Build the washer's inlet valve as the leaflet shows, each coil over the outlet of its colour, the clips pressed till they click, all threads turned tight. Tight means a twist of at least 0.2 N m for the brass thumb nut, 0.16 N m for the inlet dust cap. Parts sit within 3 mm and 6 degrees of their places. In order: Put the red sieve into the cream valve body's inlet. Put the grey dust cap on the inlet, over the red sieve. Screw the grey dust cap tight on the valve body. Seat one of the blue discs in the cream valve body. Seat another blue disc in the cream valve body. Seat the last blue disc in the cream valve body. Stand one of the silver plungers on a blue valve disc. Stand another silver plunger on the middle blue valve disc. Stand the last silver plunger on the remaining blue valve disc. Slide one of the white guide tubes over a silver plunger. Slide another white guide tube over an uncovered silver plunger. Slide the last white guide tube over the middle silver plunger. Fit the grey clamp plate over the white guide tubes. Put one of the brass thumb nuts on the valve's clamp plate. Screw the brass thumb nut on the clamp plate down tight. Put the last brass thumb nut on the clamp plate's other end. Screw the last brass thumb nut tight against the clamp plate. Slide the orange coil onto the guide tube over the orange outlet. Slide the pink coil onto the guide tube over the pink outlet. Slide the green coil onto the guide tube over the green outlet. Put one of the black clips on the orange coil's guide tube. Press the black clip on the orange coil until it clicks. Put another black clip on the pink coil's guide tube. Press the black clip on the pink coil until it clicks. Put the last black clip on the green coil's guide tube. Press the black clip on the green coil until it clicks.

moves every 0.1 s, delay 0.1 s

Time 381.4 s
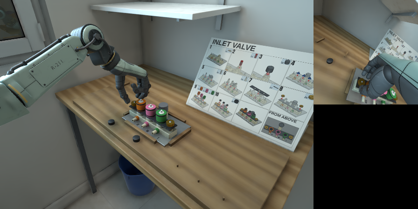C531 R477581406502600501583498555029t519532649i531580650m508581650r487548580e411542311

R500485500
R500485500
R500489500
hold
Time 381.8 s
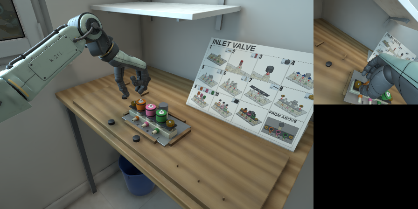C531 R477576406502600501583497555029t519532649i531580650m508581650r487548580e412542312

hold
hold
Rt501498500i500503501m500499500
Rt500488502i498515503m499489493
Rt500472502i496528503m498475471
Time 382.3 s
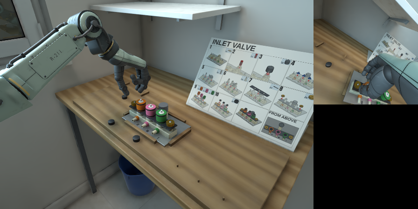C531 R477576406502600501583498555034t519528650i530586652m508577648r487548580e412541312

Rt500464499i493534499m499475453
Rt501469496i494528495m500487459
Ri493516495m501496475
Rt500492498m501498490
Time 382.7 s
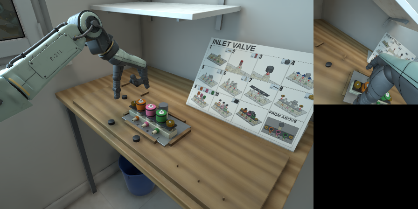C531 R477576406502600501583498555080t520489648i521624649m507552595r487548580e412541312

Rm501500493
Ri499500500
hold
hold
hold
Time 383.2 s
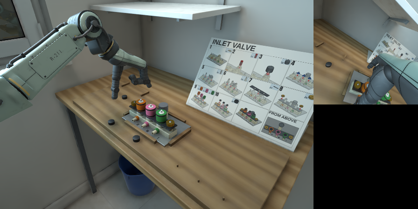C531 R477576406502600501583498555083t519487647i519625648m508553590r487548580e412541312

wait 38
R496502509t500508502i500492502
R493504519t500511502i500488502
R490506530t500513501i500487501
R486509538t500511500i500489500
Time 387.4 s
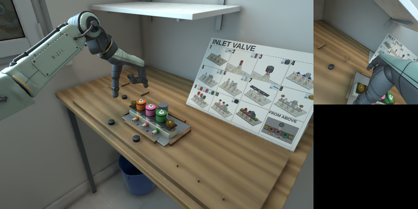C531 R474577413502600501583498555065t519498649i520613650m508553590r487548580e413541317

R484510542t500509500i500490500
R484510544t500509500i500490496
R484509544t500509497i500490490
R485511542t500510490i501490485
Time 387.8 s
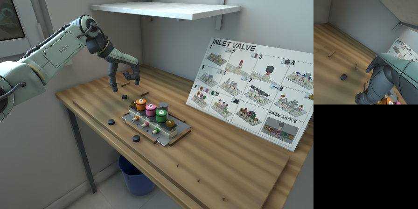C531 R466582432502600501583498555045t519510648i520598645m508553590r487548580e416538331

R488520530t501509485i502491485
R493527518501500499500t502508483i502491491
R497525507t502508489i502492496
R499518501i500497499
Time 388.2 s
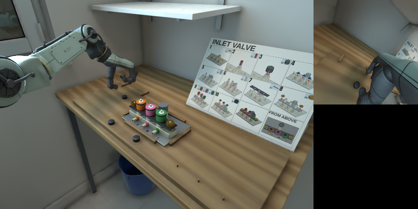C531 R462592442503600501583497555027t522523630i522585631m508553590r487548580e416536338

R500511499i500497500
R501506499i500498500
R501502500t500501500
Rt500504500
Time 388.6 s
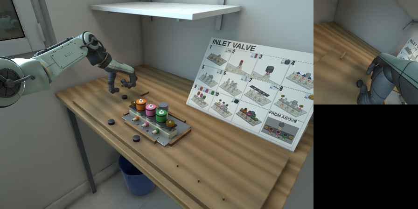C531 R462595442503600501583497555022t522526629i523582630m508553590r487548580e416536338

Rt500502500i500498500m500500499
Rt501506499i501494498m500500497r500500497
Rt500502500i500501500m499500500r500501500
Rm500500501r500500501
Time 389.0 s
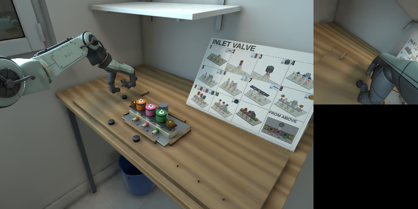C531 R462595442503600501583497555015t522531628i523579629m508553588r487548578e416536337

hold
Ri500501500
R500501500
R500504500
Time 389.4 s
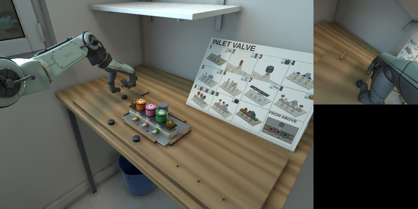C531 R462595442503600501583497555018t522530629i523582630m508553590r487548580e416536337

R500508500
R500515499
R500521499
R500519500
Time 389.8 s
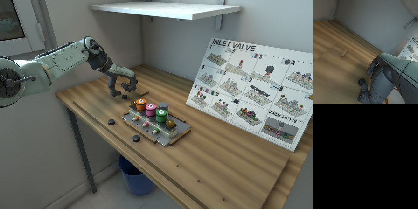C531 R462602442503600501583497555018t522530629i523582630m508553590r487548580e416536338

R500512500t500502500i500499500
R499506500t500505500i500495500
hold
Ri500495500
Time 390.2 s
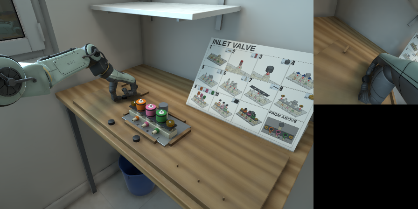C531 R462605442503600501583497555012t522534629i523579630m508553590r487548580e416535338

Ri500495500
Rt500501500i501495500
Rt500498500i500499500
Rt500501499i500499499m500500498r500500498
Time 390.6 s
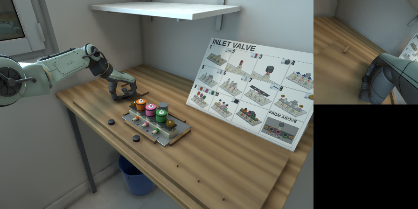C531 R462605442503600501583497555010t522534629i524575631m508553589r487548580e416535338

Ri500498498m500499496r500500496
Rt501504499i501497499
Rm500500496r500500496
Ri500497499m500500496r500500497
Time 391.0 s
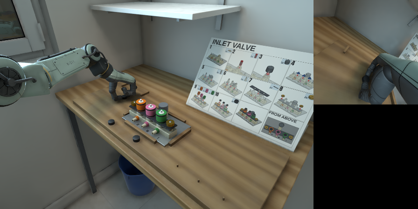C531 R462605442503600501583497555008t523535628i524575630m508552585r487548575e416535338

Rt500504499i500496499m500500496r500500497
Rm500500496r500501497
R501499500m500500497r500501497
R501498500
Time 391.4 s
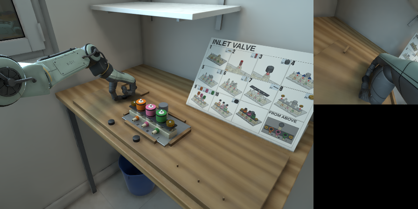C531 R462605442503600501583497555008t522536629i524574631m508552580r487549571e416535338

R500496500m500501498r500501498
R500493499
R502489494
R506486487
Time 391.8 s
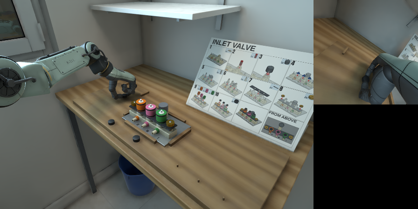C531 R463602441503600501583497555009t522536629i524574631m508553578r487550569e416536337

R511482478
R515480470
R516480467
R516480467
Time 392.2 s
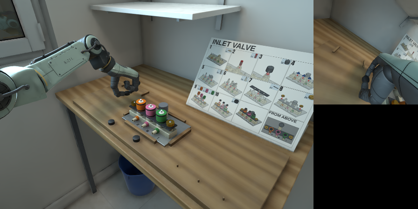C531 R470592427503600502583497555008t522536629i524574631m508553578r487550569e415539327

R516481467
R516482467
R517482467
R517482466
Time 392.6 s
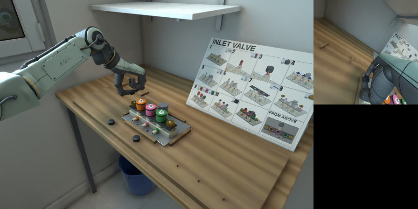C531 R478584412503600502583497555008t522536629i524574631m508553578r487550569e414541317

R516483467
R514485470
R511491477
R508495484
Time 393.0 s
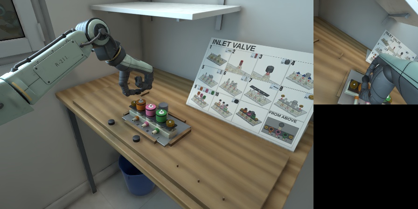C531 R484578402503600502583497555008t522536629i524574631m508553578r487550569e412542311

R505499491
R502501496
R501502499
hold
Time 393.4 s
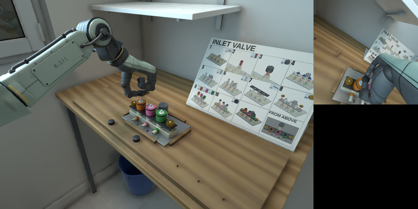C531 R485579399503600501583497555008t522536629i524574631m508553578r487550569e412542310

hold
hold
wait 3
R500504499
R500508499
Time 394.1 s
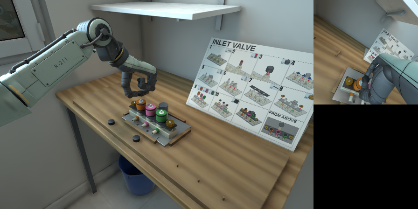C531 R485580399503600501583497555008t522536629i524574631m508553578r487550569e411542310

R500508499
R500506500
R500505500
R500504500
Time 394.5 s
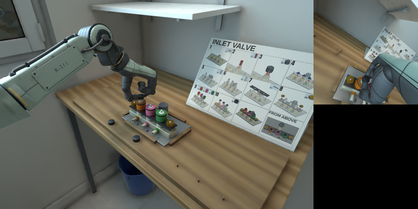C531 R485582399503600501583497555008t522536629i524574631m508553578r487550569e411542309

R500505500
R500505500
R500503500
hold
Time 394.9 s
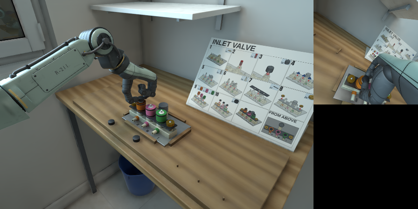C531 R485584399503600501583497555008t522536629i524574631m508553578r487550569e411542309

hold
Rt500502499i500497499
Rt500501500i500499500
Rt500499500i500501500
hold
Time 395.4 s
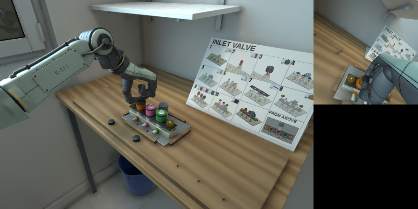C531 R485584399503600501583497555010t522535629i523576631m508553578r487550569e411542309

Rt500499500
Rt500499500i500501500
Rt500496501i499503500
Rt500495500i499505500
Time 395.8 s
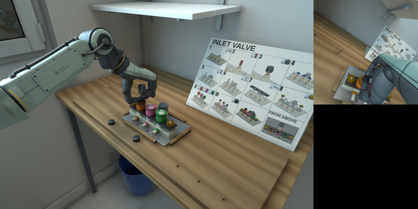C531 R485584399503600501583497555014t522532629i523578631m508553578r487550569e411542309

Rt500497499m500499503r500499503
Rt500500499m500500507r500499506
R500498500t500502500m500500507r500499507
R500495500m500500507r500499506
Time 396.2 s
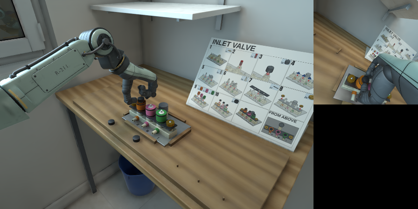C531 R485584399503600501583497555016t522531629i523581631m508553585r487549576e411542309

R500492500499500501500r500499504
R499491499499499503500t500501500i500498500m500500504r500500503
R500493499t500505500i501494500
R500497500
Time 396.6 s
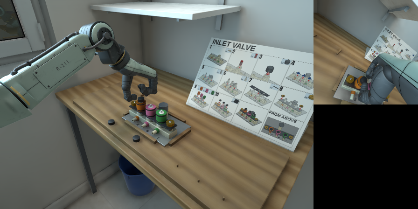C531 R485580398500600501583500556011t522534629i523577631m508552590r487549580e412542310

R500499500i501494500
R500499500t500502500i501494500
Ri501494500
R500501500t500502500i500494500
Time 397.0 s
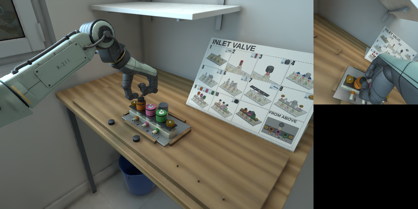C531 R485580398500600500583500556004t522537629i525570631m508552590r487549580e412542310

Rt500503500i500494500
R500501500t500504500i501494500
R500501500t500504499
R500502500t500505499i500497499
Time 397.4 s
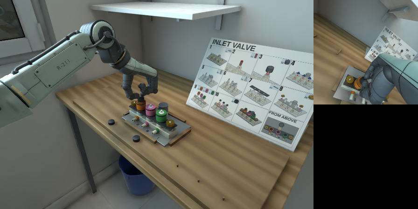C531 R485581399500600500583500556000t522542629i525563631m508552590r487549580e412542310

R499506500t500505500
R499510500t500504500
R499512500t500504500
R499514500
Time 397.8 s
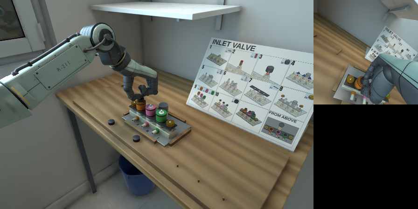C531 R485582399501600501583499556000t522546628i525562629m508552590r487549580e412542310

R499513500t500503501
R499513500498500501500
hold
hold
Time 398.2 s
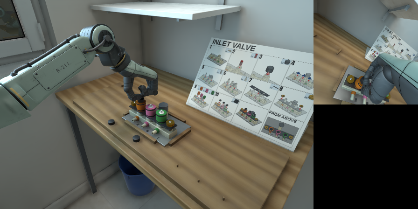C531 R485582399501600501583499556000t522547627i525562629m508552590r487549580e412542310

R499504499t501496501i499509502
R498495499t501491502i498515503
R495488500499495500500t500487502i497519502
R489485499500490500500
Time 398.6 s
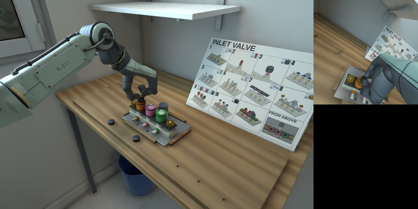C531 R484579399500600500580500560010t522537629i523579631m508553590r487549580e412542310

R479494497501489500500t500496499i500503499
R471505496501489499500t500498499
R469514496500489499500t500496500i500501500
R471518497500489500500t500496500
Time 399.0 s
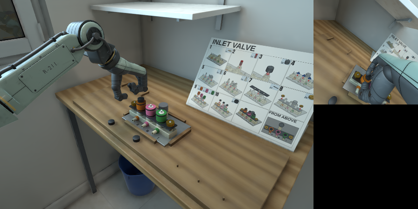C531 R471582396502600501568498573015t522532629i523581631m508553590r487549580e406542302

R472521497501488501500
R473522497501488500500
R476524497501489500500
R480526497501490500500
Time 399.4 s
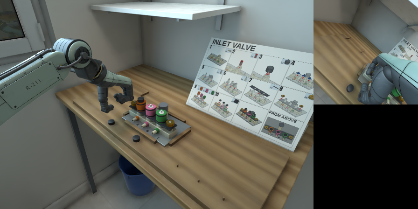C531 R460592395502600502554498584017t522531629i523582631m508553590r487549580e401542294

R487523498501492500500
R493517500501494500500
R497511500
R500505499
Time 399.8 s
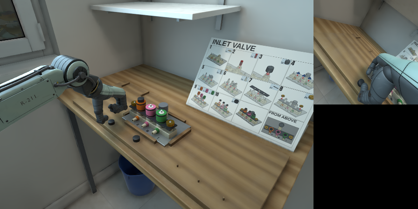C531 R457599394502600503548497588017t522531629i523582631m508553590r487549580e399541292

R500502499
hold
hold
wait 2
R500508500
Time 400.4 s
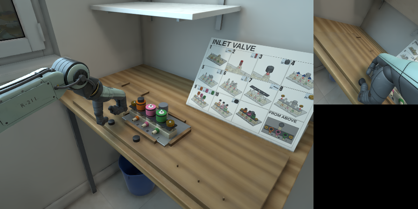C531 R457599394502600503548497587017t522531629i523582631m508553590r487549580e399541292

R499515500
R499514500
R500509500500499500500t500502500i500498500
R500505500t500505500i501495500
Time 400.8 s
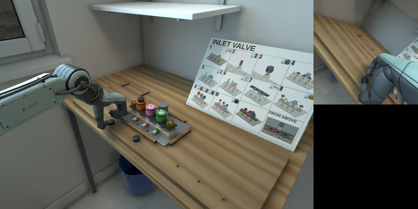C531 R457605394502600503548497588017t522531629i523582631m508553590r487549580e399541292

Ri501495500
Ri501495500
Ri500495500
Rt500501500i500498500
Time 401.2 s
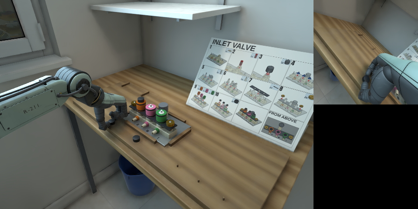C531 R457605394501600503548497588010t522535629i524576631m508553590r487549580e399541292

Rt500499500i500499499m500500499r500500499
Rt500501499i500497498m500499496r500500496
hold
Rt501504499i501496499m500500496r500500496
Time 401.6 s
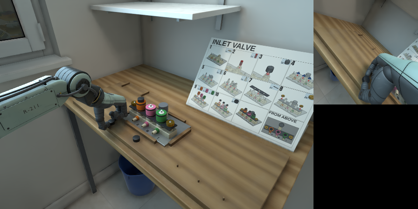C531 R457605394501600503548497588009t522535628i524575630m508552587r487549576e399541292

Rm500500496r500500497
Rm500500496r500500497
Ri500496499m500500496r500501497
Rm500500496r500501497
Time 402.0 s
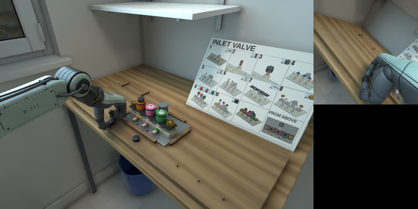C531 R457605394501600503548497588008t523535629i524574631m508552582r487549573e399541292

R500499500
R500498500m500501498r500501498
R500496500
R500493500
